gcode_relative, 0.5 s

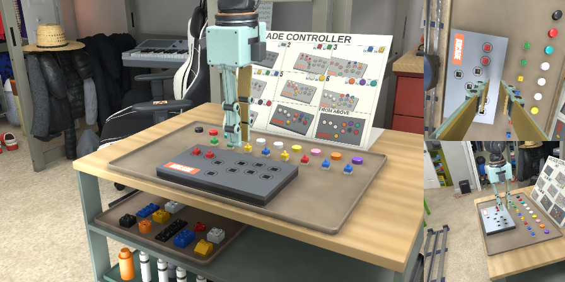R 809 168 86, 0 0 -100, 100 1 0, 27. Camera 35 -286 418, 77 53 -36, 55 -83 -4

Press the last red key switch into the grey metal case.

G91 G1 X58.1 Y-97.9 Z-1.3 A0.5 B-0.1 C3.4 S26.7
